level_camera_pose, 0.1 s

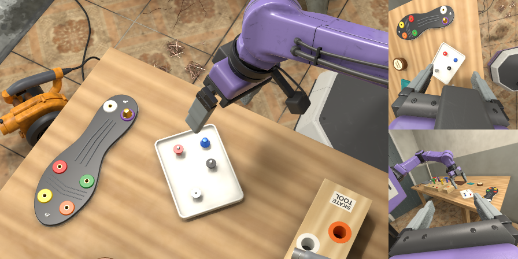R -18 763 903, 21 7 -98, -98 0 -21, 94. L 12 853 515, -32 95 0, 74 26 62, 94. Camera 1738, -3 87 49, 100 3 0
R496691476521507402402500479094 L503713379468595500574526562094

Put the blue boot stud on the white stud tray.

L507708379459591494570536562094
